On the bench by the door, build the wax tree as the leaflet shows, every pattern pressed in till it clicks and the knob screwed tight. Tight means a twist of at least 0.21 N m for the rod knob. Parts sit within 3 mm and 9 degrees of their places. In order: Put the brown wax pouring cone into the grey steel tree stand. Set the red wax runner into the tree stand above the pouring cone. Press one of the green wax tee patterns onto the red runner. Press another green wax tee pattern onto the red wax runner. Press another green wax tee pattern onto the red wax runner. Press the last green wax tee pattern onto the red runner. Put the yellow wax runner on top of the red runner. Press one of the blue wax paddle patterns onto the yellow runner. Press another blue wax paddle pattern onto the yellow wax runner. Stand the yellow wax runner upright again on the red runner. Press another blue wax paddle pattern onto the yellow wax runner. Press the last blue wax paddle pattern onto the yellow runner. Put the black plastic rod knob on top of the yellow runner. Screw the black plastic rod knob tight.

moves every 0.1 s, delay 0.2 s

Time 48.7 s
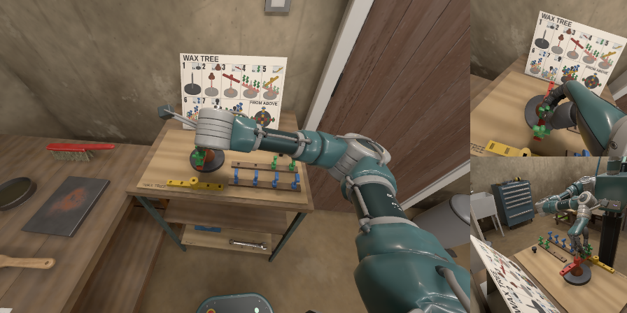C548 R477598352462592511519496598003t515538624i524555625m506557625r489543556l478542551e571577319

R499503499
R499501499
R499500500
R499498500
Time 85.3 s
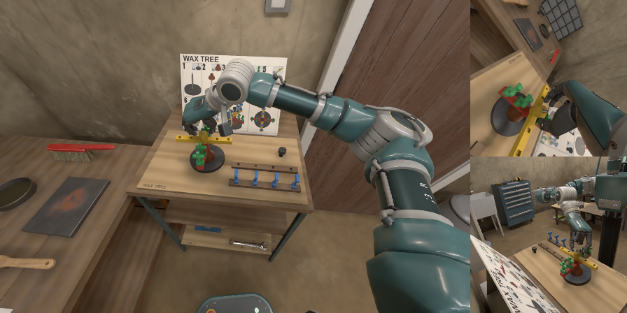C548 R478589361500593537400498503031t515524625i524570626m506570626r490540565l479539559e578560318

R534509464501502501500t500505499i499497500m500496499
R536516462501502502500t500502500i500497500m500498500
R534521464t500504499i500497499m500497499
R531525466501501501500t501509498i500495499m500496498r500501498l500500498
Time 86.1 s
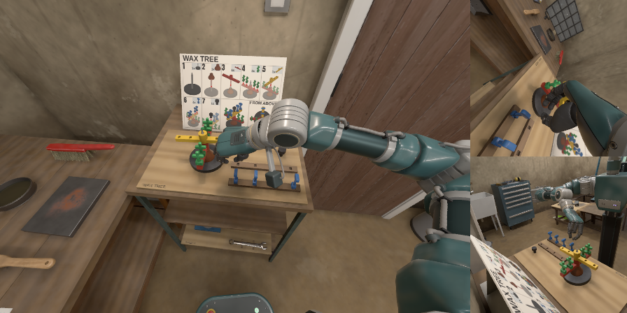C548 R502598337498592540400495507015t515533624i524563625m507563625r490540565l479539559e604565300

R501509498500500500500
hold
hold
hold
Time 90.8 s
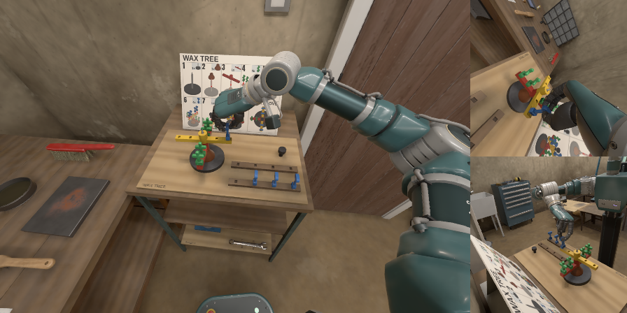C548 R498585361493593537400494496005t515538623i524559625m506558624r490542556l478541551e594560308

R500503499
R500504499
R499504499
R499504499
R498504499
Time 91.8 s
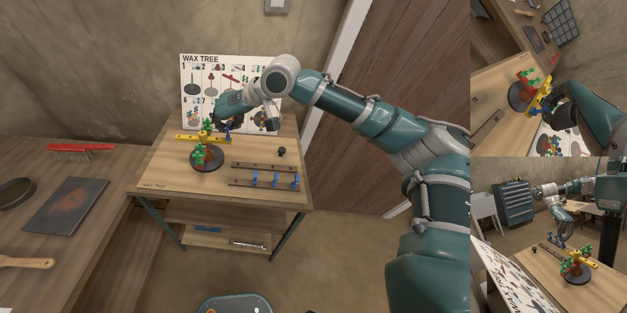C548 R498586361493592537400494496005t515538623i524559625m506558624r490542556l478541551e594561308

hold
R499498499
hold
hold
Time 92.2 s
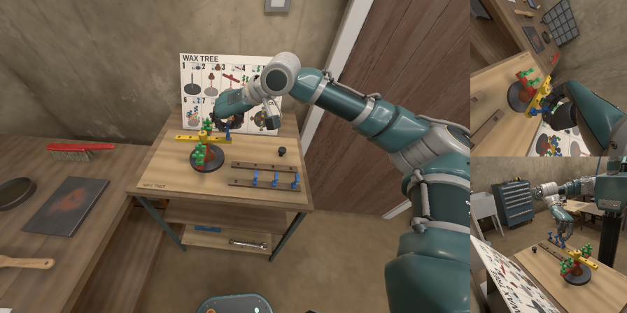C548 R498585361493593537400494496005t515538623i524559625m506558624r490542556l478541551e594561308

hold
Rt501508497i499496498m500496498
Rt501500500i500499500m500499500
Rt500499500i500501500m500501500
Rt500499500i500502500m500502500
Rt500498500i500502500m500502500
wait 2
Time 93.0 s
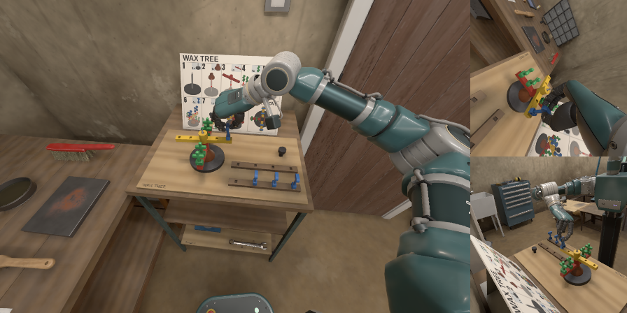C548 R498585361493593537400494496010t516536623i524561625m507560624r490542556l478541551e594561308

Rt500498500m500501500r500499502l500499502
R499495498t500497500i500501500m500502500r500499504l500499503
R499486498t500497501l501497504
R502479494500501500500t500496501i500502501m500502501r500499506l501499505
R508479487
R516490477500503500500i500501500r500500504l500500503
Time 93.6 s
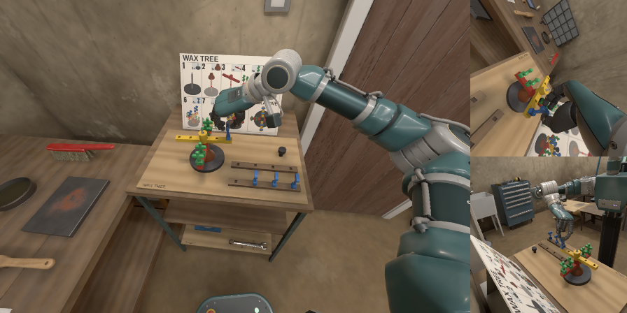C548 R498583360493593537400494496015t515532624i524562625m507562625r490541560l478540554e594560308

R523509469501504499500m500501500r500500502e529500475
R526524464501505499500r500500502l500500502
R526532464501505499500
R524535466500504500500
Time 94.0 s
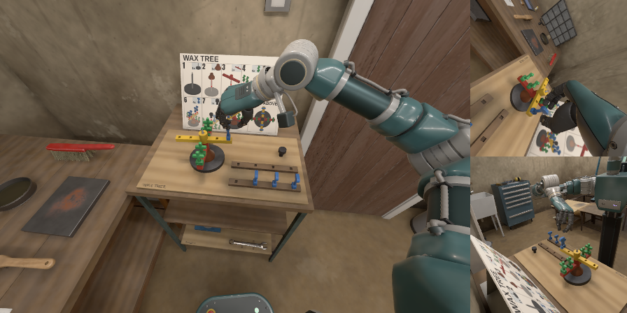C548 R504580353495592538400494500019t515530624i524563625m507564626r490540565l479539558e601558303

R522537468500504500500
R519535472500503499500
R515531477500502499500
R509523485
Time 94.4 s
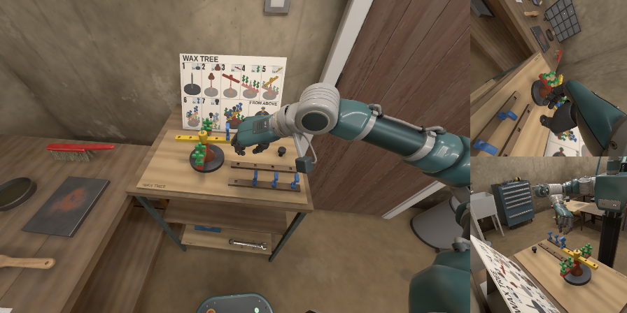C548 R514593340497592539400494506019t515530624i524564625m507564625r490540566l478539560e613562289

R504515492
R501508497
hold
hold
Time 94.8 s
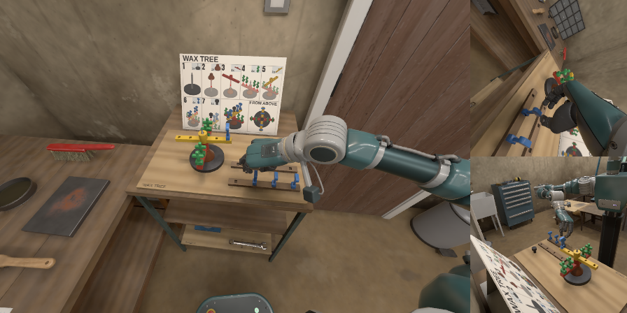C548 R519603333498592539400495508019t515530624i524564625m507564625r490540566l478539560e618564281

hold
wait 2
R499505499
R499510499500501500500t500503500i500498500m500497500
R499514499t500504499i500499500m500498499
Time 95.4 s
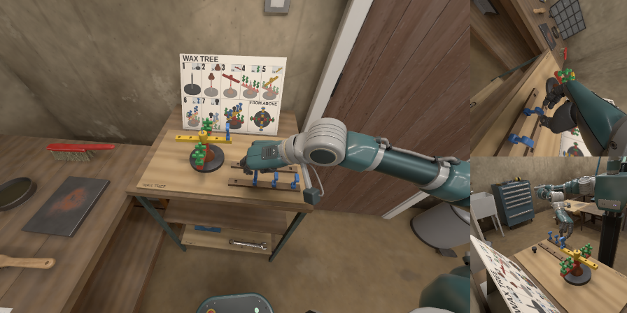C548 R519604333498592539400495508019t515530624i524564625m507564625r490540566l478539560e618565281

R498512499t500510497i499496499m499495498r500500498l500500498
R499508498t500501500i499500500m500499500r501500500l501500500
Rt500504499i500498500m500497500r500500499l501500499
Rt501508498i500496499m500496499r500500497l501500497
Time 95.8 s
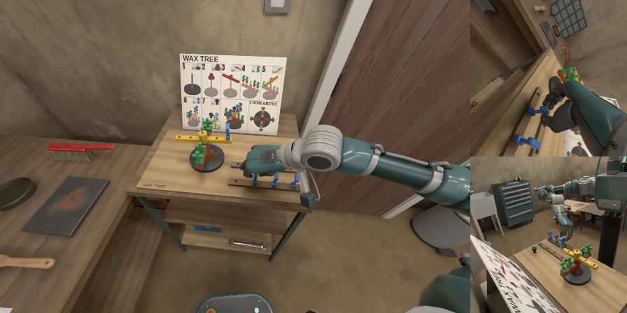C548 R519609333499592539401495509012t515534623i523562625m506561624r490540566l478539559e618566281

Rt501512496i500494498m499494497l501500497
Rt501515494i499492497m499492496r500500497
R498499499r500500497l500500498
R498493500t501515494i499492497l500500498
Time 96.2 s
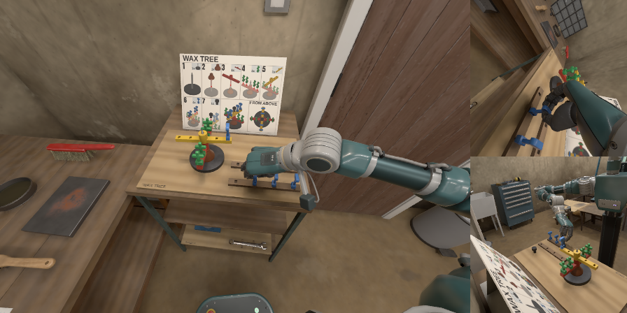C548 R519610333499592539401495509006t516538623i523560625m506559624r490540563l479539557e618566280

R498484500r500500497l500500498
R497471501m500492497r500501497l500501498
R494461503l500501498e496486509
R489453508e490482518
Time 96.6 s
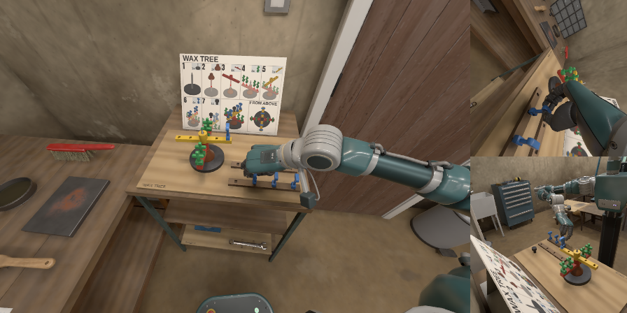C548 R519607333499592539401495509005t515539622i524559624m506559624r490540560l479539554e618566281

R484449513500499499500r499501498l500501499
R479449518
R475451521500498500500
R471455524r500502499l500501499
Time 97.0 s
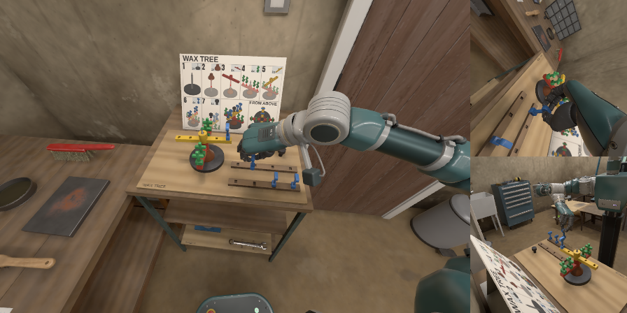C548 R515589337499592539400495508005t515539622i524559624m506558624r490541557l479540552e614560288

R468460526500498500500
R464469529500498500500
R461480532500498500500
R463503530500498500500e465496525
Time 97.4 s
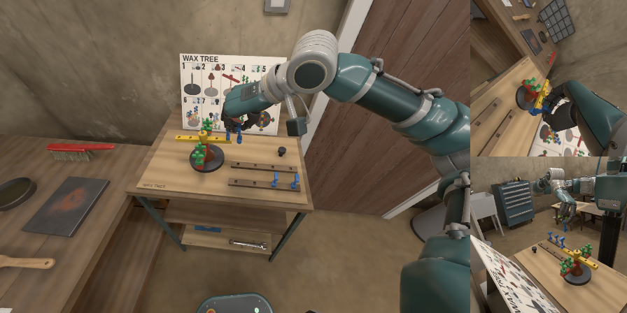C548 R505571346498592539400495506005t515539622i524559624m506558624r490543556l478542551e602553302

R469524526
R481536516
R491536507
R497527501
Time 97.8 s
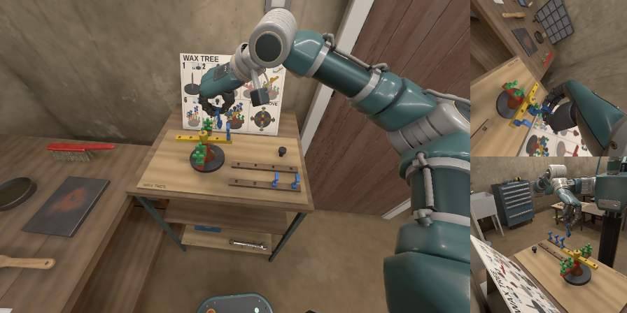C548 R491571358497593537400496503005t515539622i524559624m506558624r490543556l478542551e588551313

R499515499
R498506499
R499503499
hold
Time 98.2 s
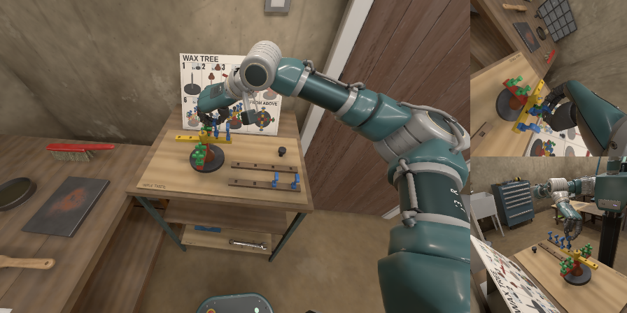C548 R488581361497592538400495503005t515539622i524559624m506558624r490543556l478542551e587557313

hold
hold
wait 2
R500501498501496501500
R501502499502492502500
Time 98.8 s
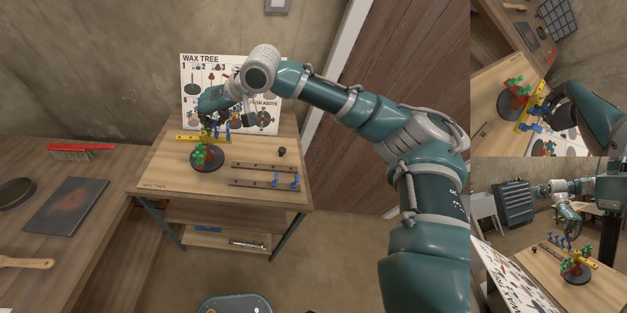C548 R488582361497592538400495503005t515539622i524559624m506558624r490543556l478542551e587558313

R501503500
R499503500500497501500
R498503500
R498503501
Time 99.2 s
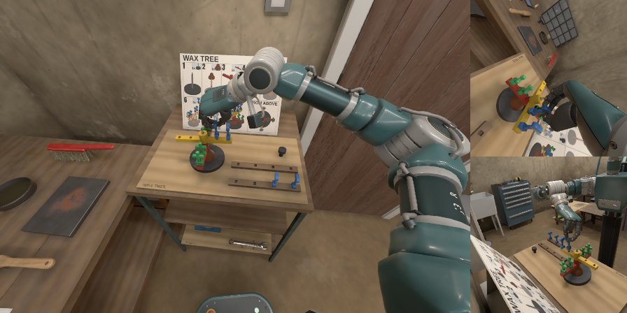C548 R489583361493592539400494496005t515539622i524559624m506558624r490543556l478542551e588559313

R499503500
R499504498
hold
hold
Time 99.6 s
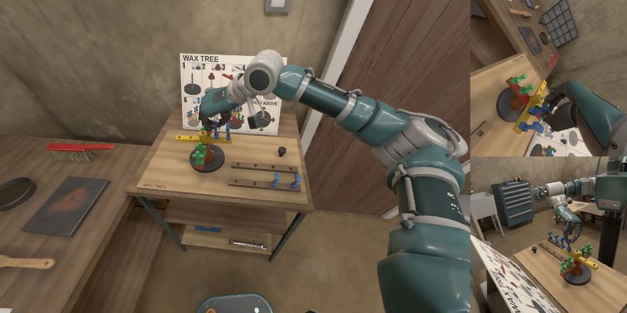C548 R489584361492592539400493495005t515539622i524559624m506558624r490543556l478542551e588560313

hold
R499501499
R499503499
R499504499t502515494
R499504499
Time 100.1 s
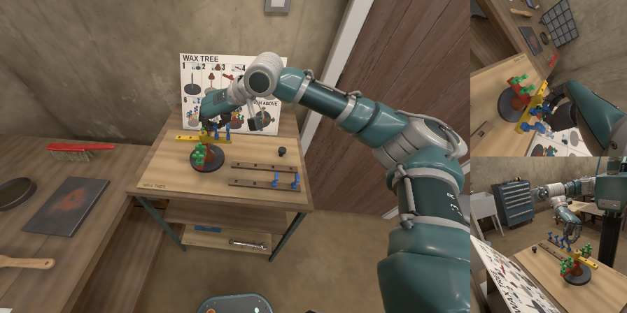C548 R489585361492592539400493495005t515539622i524559624m506558624r490543556l478542551e588561313

R499504499
R499504499
R499503499
R499501499
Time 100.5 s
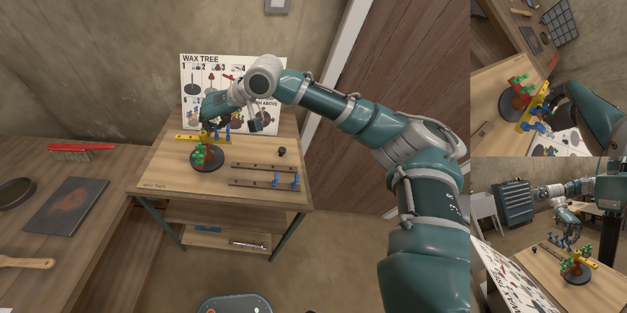C548 R488586361492592539400493495005t515539622i524559624m506558624r490543556l478542551e588561313

R499499499
R499498499
R499498499
hold
hold
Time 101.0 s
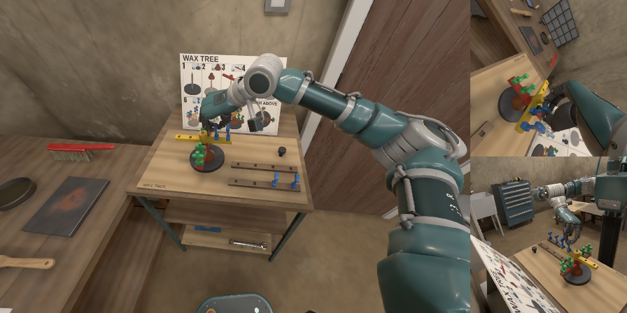C548 R489586361492592539400493495005t516539622i524559624m506558624r490543556l478542551e588561313

hold
hold
R499499499t501508498i499496499m500496498
Rt500499500i500499500m500499500
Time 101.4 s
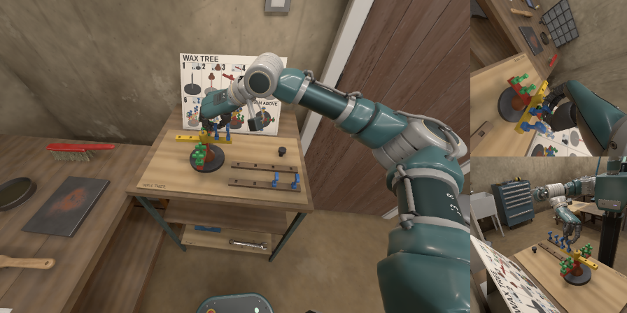C548 R489586361492592539400493495005t516539622i524559624m506558624r490543556l478542551e588561313

R499493499t500501500i500499500m500499500
R499484499t500501500i500499500m500499500
R505477495500501500500t500501499i500500499m500500499
R516477487t500500499i500501499m500501499
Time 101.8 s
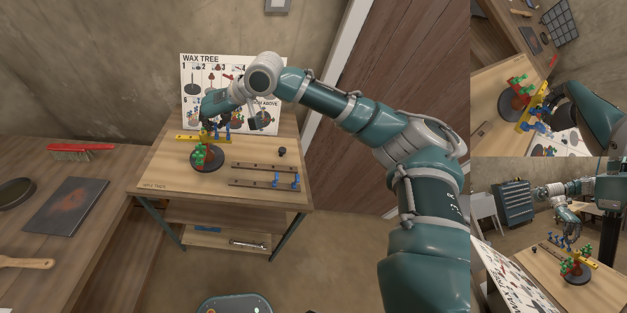C548 R489584361492592539400493495008t516537623i524560625m506559625r490543556l478542551e588561313

R530485478500503499500t500498499i500503499m500503499e529490481
R540499472500504499500
R545512469500504499500t500498500i500501500m500502500
R545519469499504500500t500497501i500500501m500501501r500499502l500500503
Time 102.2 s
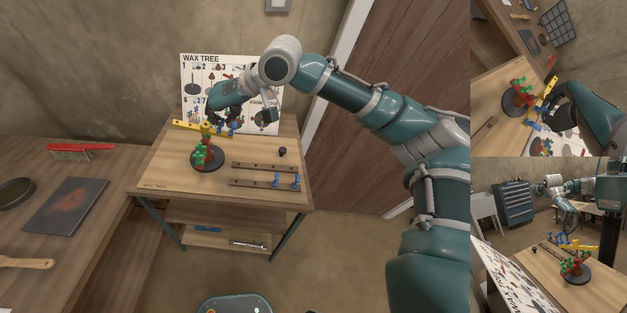C548 R497577356494592539400494498011t516536622i524562624m506561624r490543556l478542551e594557309

R544523469499504499500t500496501i500500501m500501501r500498506l500499504
R543526470499504499500t500496502i500501501m500501501r500499504l501498506
R541529471499503499500r500498506l501499503
R540531472499503499500t500498501r500499505
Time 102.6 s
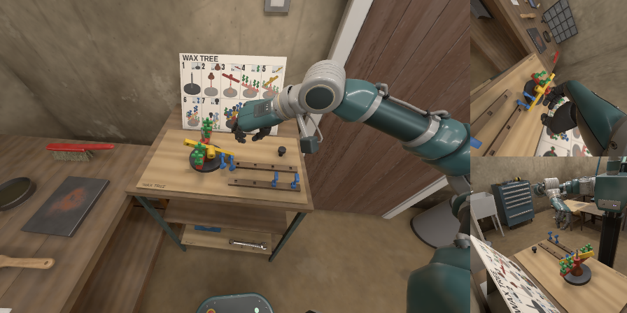C548 R515584344496592539400494504016t515532623i524563625m506563625r490541560l478541554e610559293

R534532475m500501500l500500502
R527532481r500500502
R517527488499501500500r500500501
R508518494
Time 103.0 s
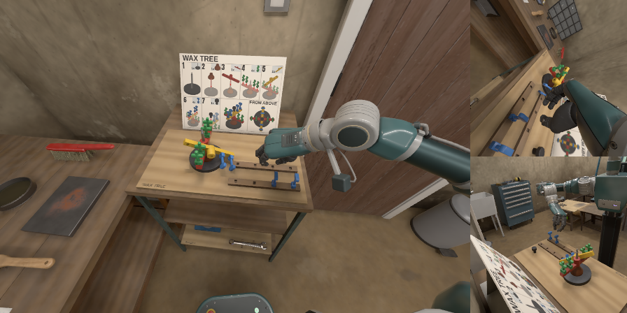C548 R531597334498592539400495507019t515530624i524564625m506564625r490540565l478540557e622561273

R501509497l500499501
hold
R499501499
Rl501500501
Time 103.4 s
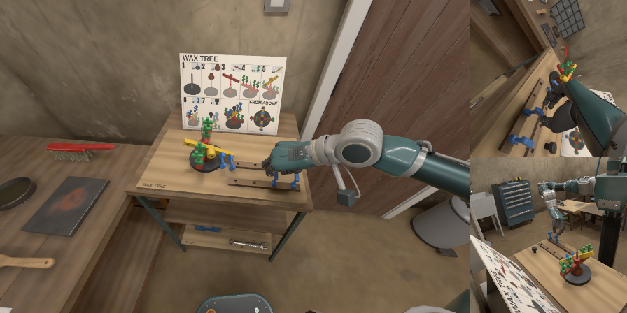C548 R534604332498592538400495508019t515530624i524564625m506564625r490540566l478539559e625561266

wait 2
R499505499
R500510499t500503500i500498500m500498500
R500514499t500503499i499500500m500499500
R499512499501500499500t500510497i499496499m500496498r500500498l500500498
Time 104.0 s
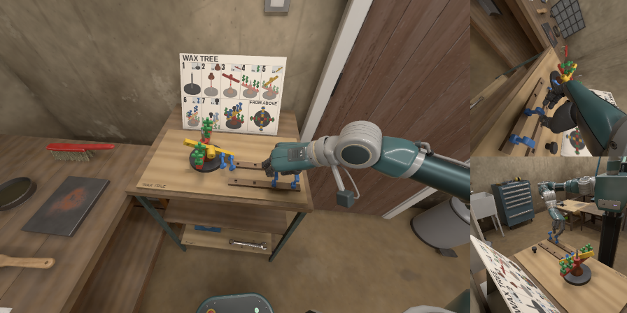C548 R534605332498592538400495508019t515530624i524564625m506564625r490540566l479539560e625561265

R498508499t500501500i500501500m499500500r500500501l500500499
Rt500505499i500498499m500498499r500500499
R499500499t501508498i499496499m500496499r500500497l500500498
Rt500498501i500500501m500500501r500500501l500500501
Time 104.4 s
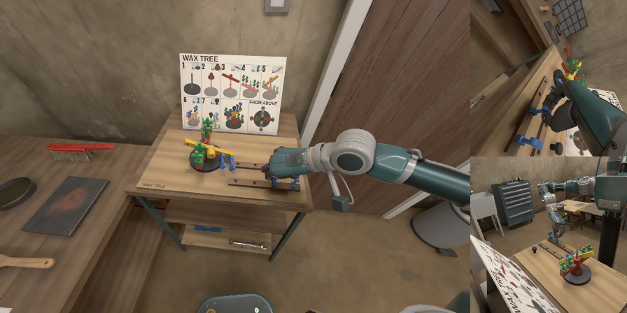C548 R534610332499592539400495508012t515535623i523562625m506562624r490540566l479539559e625562265

Rt499495501i500503501m500502501
Rt500503500i500499500m500499500r500500501l500500501
Rt501514496i499494498m500493498r500500497l500500498
Rt502520493i499490497m500490496l501500497
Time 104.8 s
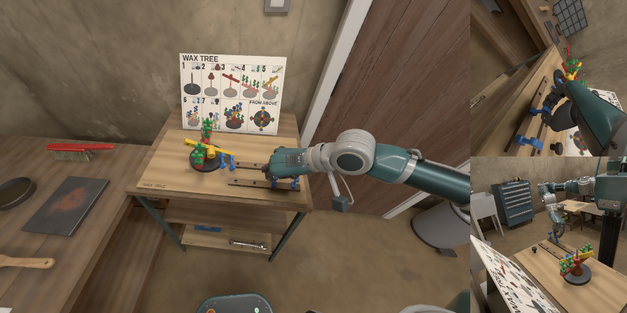C548 R534610332499592539400495508013t515535624i523562625m506562625r490540566l479539559e625562265

Rt500498500i501500500m500501500r500500501l500500501
Rt500505498i500497499m500497499r500500501l500500501
Rt501514495i499493498m499493497r500501498l500501498
R499498499t502518493i498492497m499491496r500500497
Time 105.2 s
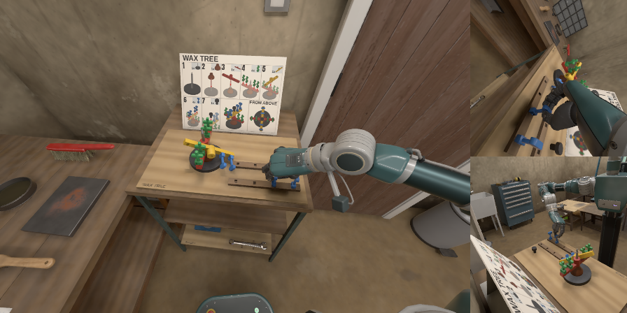C548 R535610332499592539400495508007t515538623i524561625m507560625r490540564l479539558e625562265

R499493499r500500497
R498485500i499491497r500500497l501501498
R493474502l501501498
R485464505r500500497l500501498e496493516
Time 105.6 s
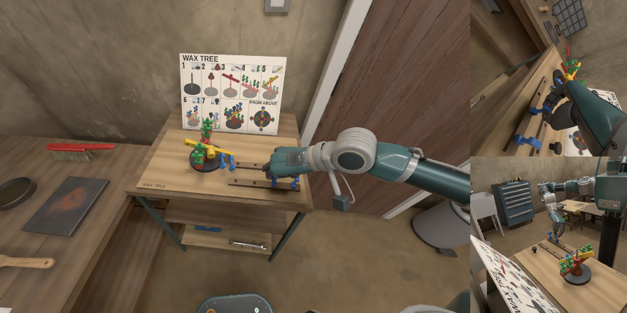C548 R535608332499592539400495508005t515540623i523560625m506559624r490540561l479540555e625562265

R475458510500499500500e490494530
R467457514r500501498l500500498
R461460516499499500500
R459462517
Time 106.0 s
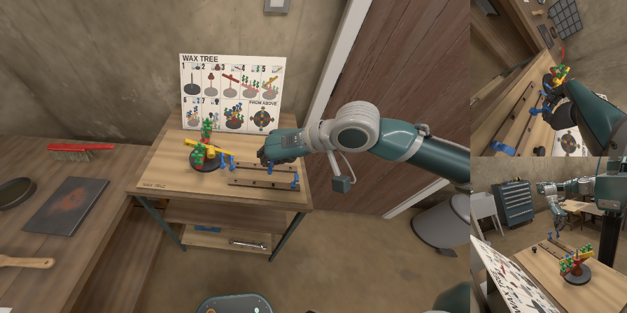C548 R528593335499592539400495507005t515540623i524560625m506559624r490540558l478541553e622559272

R457466517500499500500r499501499l500501499
R455468518
R453471519501498500500
R452473520r500501499
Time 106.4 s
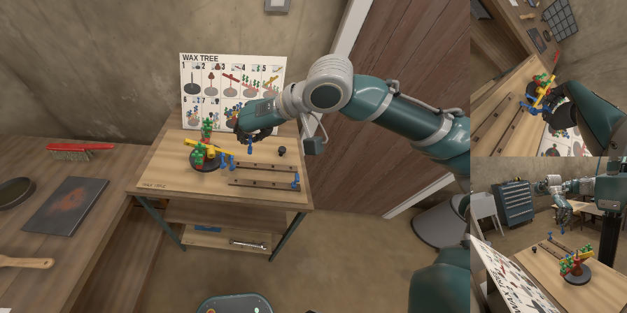C548 R512579342498593538400496506005t515540623i524560625m506559624r490542557l478542551e611557292

R451478520500499500500
R449482520500499501500e455486531
R448488521
R448495522501499500500
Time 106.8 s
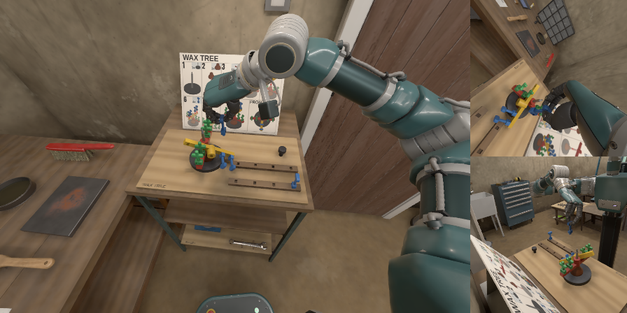C548 R493569350498593537400496505005t515540623i524560625m506559624r490543556l478542551e594552309

R451510520501499500500
R457523517
R471533512
R484533506
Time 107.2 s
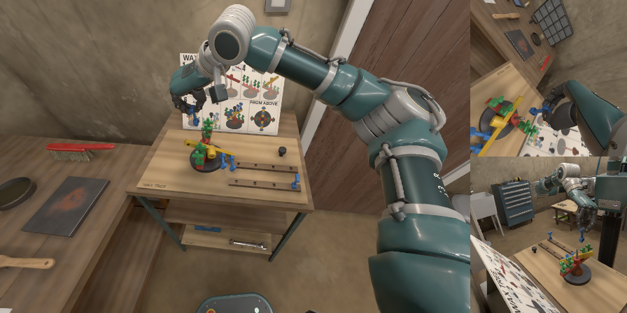C548 R473569359497593537400496503005t515540623i524560625m506559624r490543556l478542551e575549319

R494526501
R498515499
R499506499
hold
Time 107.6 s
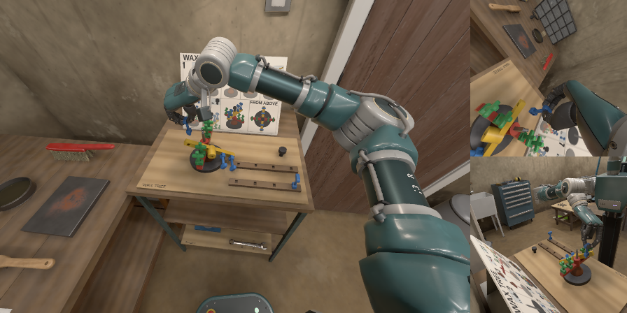C548 R467581362497593537400495503005t515540623i524560625m506559624r490543556l478542551e568555322

R499501499
hold
hold
hold
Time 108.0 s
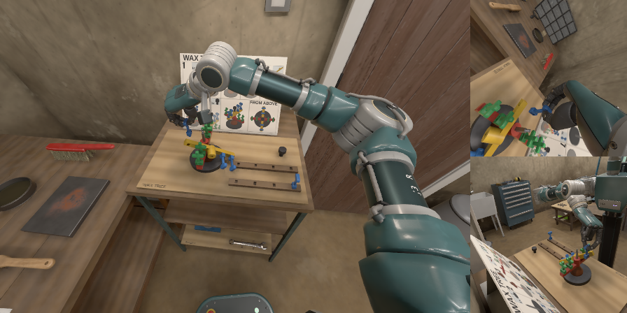C548 R467582362497593538400495503005t515540623i524560625m506559624r490543556l478542551e569556322

hold
R501490498
R505481496
R517474489e517484494
R531477481e529486489
R542488475500501500500
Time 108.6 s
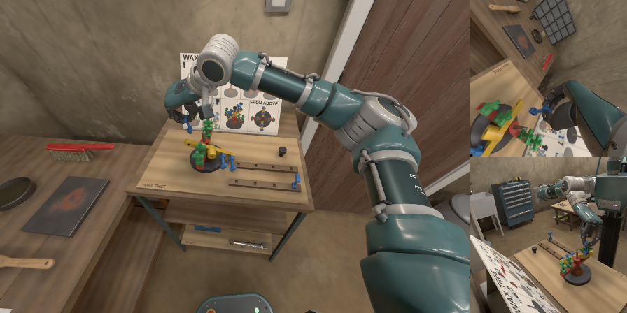C548 R468577361496593538400495503005t515540623i524560625m506559624r490543556l478542551e569555321

R545501473499502500500
R545512473
R544517474500501499500
R543522475500501499500
